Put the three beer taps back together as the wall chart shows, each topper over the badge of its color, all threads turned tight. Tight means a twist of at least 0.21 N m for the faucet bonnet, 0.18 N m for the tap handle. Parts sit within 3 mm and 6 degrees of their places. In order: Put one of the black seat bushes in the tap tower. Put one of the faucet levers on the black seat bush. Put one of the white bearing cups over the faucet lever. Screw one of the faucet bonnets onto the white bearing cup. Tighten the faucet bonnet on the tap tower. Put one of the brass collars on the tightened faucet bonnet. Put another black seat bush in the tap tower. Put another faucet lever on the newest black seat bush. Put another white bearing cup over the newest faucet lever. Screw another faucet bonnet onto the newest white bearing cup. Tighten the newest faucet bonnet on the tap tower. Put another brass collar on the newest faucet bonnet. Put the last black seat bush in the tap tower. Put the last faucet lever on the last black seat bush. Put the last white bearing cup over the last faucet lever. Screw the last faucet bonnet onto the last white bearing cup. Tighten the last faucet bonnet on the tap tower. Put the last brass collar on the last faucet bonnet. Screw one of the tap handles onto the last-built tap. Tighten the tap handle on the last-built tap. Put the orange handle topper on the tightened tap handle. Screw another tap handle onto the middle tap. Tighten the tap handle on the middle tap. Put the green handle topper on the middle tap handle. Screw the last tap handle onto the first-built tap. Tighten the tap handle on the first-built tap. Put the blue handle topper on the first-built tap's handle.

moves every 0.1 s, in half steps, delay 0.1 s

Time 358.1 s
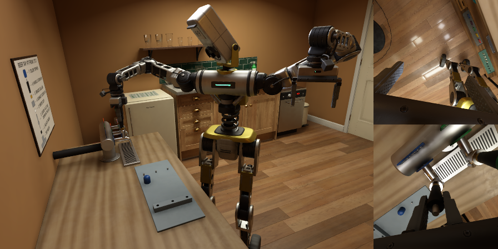C520 R405598549500600499524501597026e438534613 L602560445500600500409500541110e653517494

R500500500501616498500
R500500500501616498500
R500500500500618500500e501494498
R500500500500618500500
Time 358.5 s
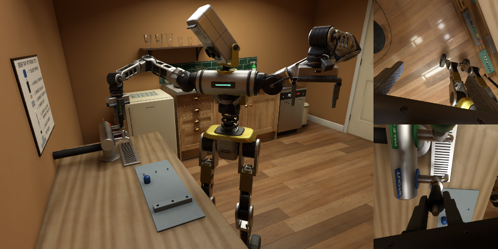C520 R405598549500600500590501543026e438532613 L602560445500600500409500541110e653517494

R500500500501618498500
R500500500501618498500
R500500500500618500500
R500500500500618500500
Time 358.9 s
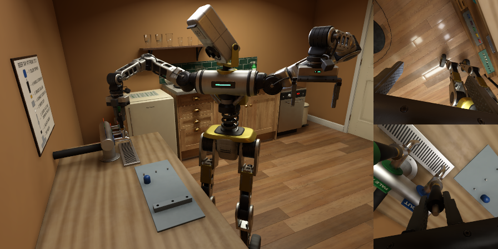C520 R405598549499600500590501456026e438528611 L602560445500600500409500541110e653517494

R500500500499618497500
R501500498498618499500
R501500498500618500500e502488494
R500500500498618499500
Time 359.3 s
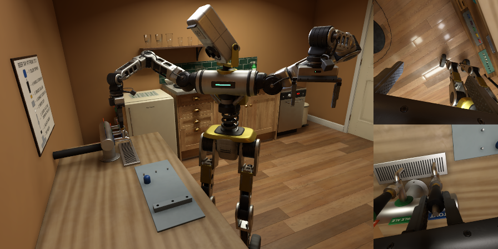C520 R405598549500600500522500402026e439525610 L602560445500600500409500541110e653517494

R500500500498616499500
R501500498500616500500
R501500498498618499500
R500500500498618499500
